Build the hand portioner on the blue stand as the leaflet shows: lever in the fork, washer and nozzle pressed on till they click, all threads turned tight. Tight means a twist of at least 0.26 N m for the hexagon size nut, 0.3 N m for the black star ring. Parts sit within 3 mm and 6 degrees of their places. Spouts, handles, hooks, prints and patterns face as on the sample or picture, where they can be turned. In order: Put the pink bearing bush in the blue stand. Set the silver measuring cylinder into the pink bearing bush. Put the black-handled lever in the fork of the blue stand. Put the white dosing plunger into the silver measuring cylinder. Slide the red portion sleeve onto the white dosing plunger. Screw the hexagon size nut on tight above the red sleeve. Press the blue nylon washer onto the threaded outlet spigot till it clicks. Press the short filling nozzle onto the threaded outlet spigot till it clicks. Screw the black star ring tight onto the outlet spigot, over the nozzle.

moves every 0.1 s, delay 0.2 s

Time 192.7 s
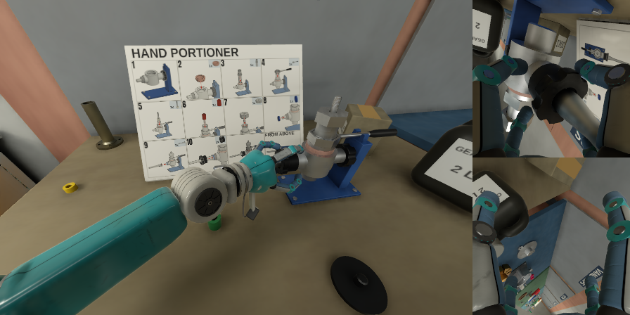C538 R614504310531564571549426545126t500427623i572500623m500572623r428500623e650474223 L531560319580517557462589526069t500541623i541500623m500459623r459500623e434550240 E502537

L486496491
L486494484
L489491475e496507469
L492487468e499507462
L489483464e495505461
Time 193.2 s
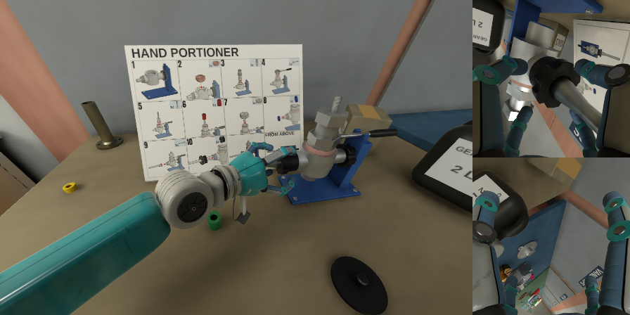C538 R614504310531564571549426545126t500427623i572500623m500572623r428500623e650474223 L524559314580518557462589526069t500541623i541500623m500459623r459500623e428552232 E502537

L483481463e489503461
L476479465e482501464
L473479468e477498468
L475482473e479496474
L481486480e483496481
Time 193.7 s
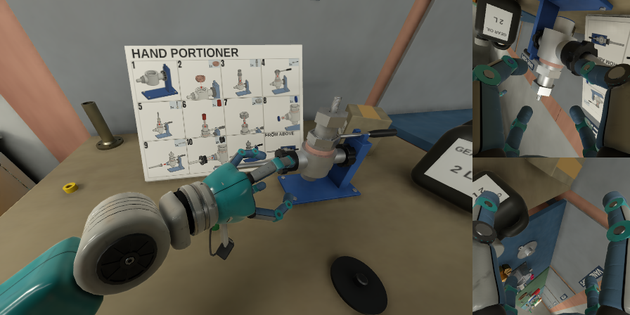C538 R614505310531564571550426545126t500427623i572500623m500572623r428500623e650474223 L517550296580518557462589526069t500541623i541500623m500459623r459500623e424554215 E502537

L490491489e490497490
Le497499497
hold
hold
hold
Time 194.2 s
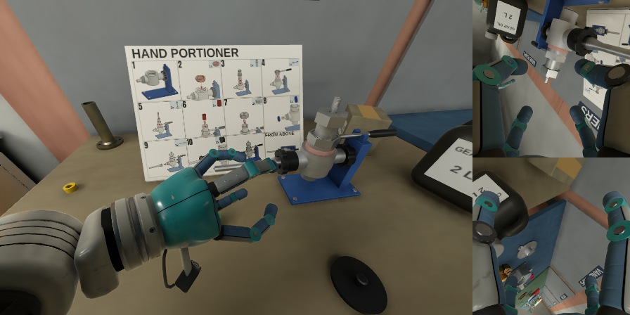C538 R614504310531563571549426545126t500427623i572500623m500572623r428500623e650474223 L508545287581518557462589526069t500541623i541500623m500459623r459500623e417552206 E502537

hold
hold
hold
hold
hold
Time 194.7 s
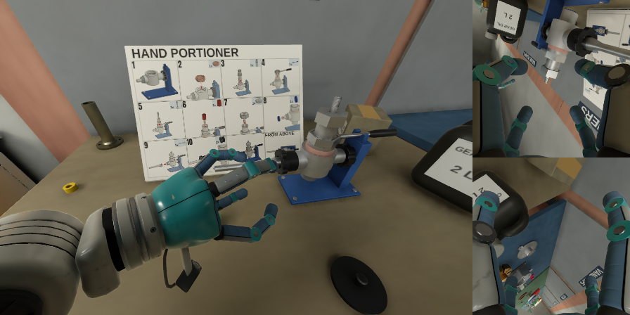C538 R614504310531564571549426545126t500427623i572500623m500572623r428500623e650474223 L508545287581517557462589526069t500541623i541500623m500459623r459500623e417552206 E502537

hold
hold
hold
hold
hold
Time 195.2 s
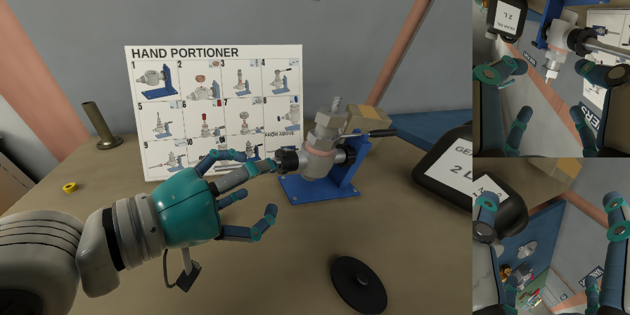C538 R614504310531564571549426545126t500427623i572500623m500572623r428500623e650474223 L508545287581517557462589526069t500541623i541500623m500459623r459500623e417552206 E502537

done
